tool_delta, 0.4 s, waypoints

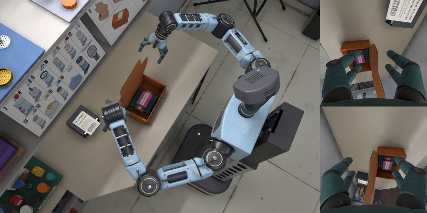R 19 1273 723, -31 94 -17, 87 20 -45, 92, tips 18 -54 131, 19 54 131, -19 54 131, -19 -54 131. L -135 1275 422, -4 94 35, -87 -20 44, 57, tips 18 37 131, 19 -37 131, -19 -37 131, -19 37 131. Base. Camera 1491, 5 94 33, 100 -5 0

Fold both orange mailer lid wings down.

R483491523495500500475t500513500i500487500m500487500r500512500 L481509523506500502479t500491500i500509500m500509500r500491500 B500500500
